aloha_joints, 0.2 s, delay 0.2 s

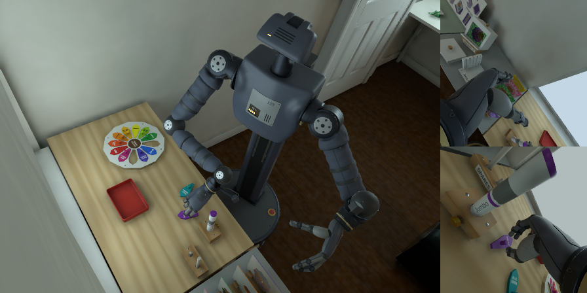R joints 37 17 -82 102 -6 -100 73, 446 -52 50, 7 -32 -95, 100 -4 9, 25, tips 14 27 124, 24 67 125, 6 67 125, -10 40 66, -21 39 60. L joints 23 49 20 118 67 -90 89, 520 349 447, 42 -79 -45, -73 -59 35, 96, tips 15 12 123, 21 -106 124, 4 -106 125, -13 -107 122, -28 -104 102. Torso joints 748. Base. Camera 992 291 1317, -56 -28 -78, -57 81 12
[0.406, 0.850, 0.344, 2.066, 1.170, -1.567, 1.549, 1.00, 0.015, 0.012, 0.123, 0.021, -0.106, 0.124, 0.004, -0.106, 0.125, -0.013, -0.107, 0.122, -0.028, -0.104, 0.102, 0.642, 0.305, -1.430, 1.782, -0.101, -1.742, 1.272, 0.26, 0.014, 0.027, 0.124, 0.024, 0.067, 0.125, 0.006, 0.067, 0.125, -0.010, 0.040, 0.066, -0.021, 0.039, 0.060, 0.748, 0.000, 0.000, 0.000]

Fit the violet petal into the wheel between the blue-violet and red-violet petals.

[0.406, 0.850, 0.343, 2.066, 1.170, -1.567, 1.549, 1.00, 0.015, 0.012, 0.123, 0.021, -0.106, 0.124, 0.004, -0.106, 0.125, -0.013, -0.107, 0.122, -0.028, -0.104, 0.102, 0.620, 0.294, -1.435, 1.721, -0.114, -1.698, 1.288, 0.26, 0.015, 0.027, 0.124, 0.024, 0.067, 0.125, 0.006, 0.067, 0.125, -0.010, 0.040, 0.066, -0.021, 0.039, 0.060, 0.748, 0.000, 0.000, 0.000]
